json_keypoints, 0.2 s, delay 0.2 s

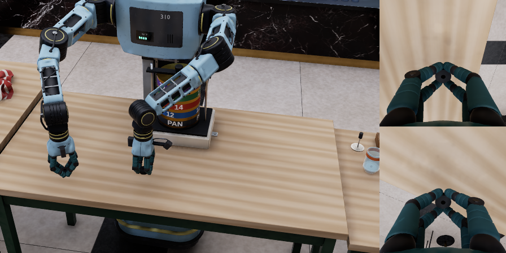R 614 -194 66, 0 0 -100, -51 86 0, 2, tips 19 -7 130, 19 11 130, -19 6 131, -19 -6 130. L 556 57 65, 0 -1 -100, 100 1 0, 0, tips 19 8 130, 19 -6 130, -19 -8 130, -19 10 130. Base. Camera 1776 395 1145, -80 -13 -58, -17 98 3
{"right": {"points": [613.4, -194.2, 185.9, 619.5, -203.1, 65.9, 608.3, -184.3, 65.9], "thumb": [19.3, -7.0, 130.2], "index": [18.6, 11.0, 130.5], "middle": [-18.6, 6.3, 130.7], "ring": [-18.6, -6.1, 130.2]}, "left": {"points": [556.4, 57.6, 185.3, 566.0, 57.1, 65.2, 546.0, 56.9, 65.3], "thumb": [19.1, 7.7, 130.0], "index": [18.6, -6.2, 130.3], "middle": [-18.6, -8.4, 130.2], "ring": [-18.6, 9.5, 130.2]}, "base": [0.0, 0.0, 0.000]}

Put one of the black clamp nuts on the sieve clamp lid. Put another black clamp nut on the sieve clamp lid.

{"right": {"points": [613.1, -193.8, 185.5, 618.7, -201.9, 65.5, 608.4, -184.7, 65.5], "thumb": [18.1, 0.2, 126.9], "index": [18.6, -0.3, 125.1], "middle": [-18.6, -6.8, 124.0], "ring": [-18.6, 5.5, 124.5]}, "left": {"points": [557.0, 57.4, 184.9, 566.6, 56.9, 64.8, 546.6, 56.6, 64.9], "thumb": [18.7, 1.2, 127.2], "index": [18.6, 5.8, 124.5], "middle": [-18.6, 2.6, 125.3], "ring": [-18.6, -2.7, 125.0]}, "base": [-1.8, 0.4, 0.000]}
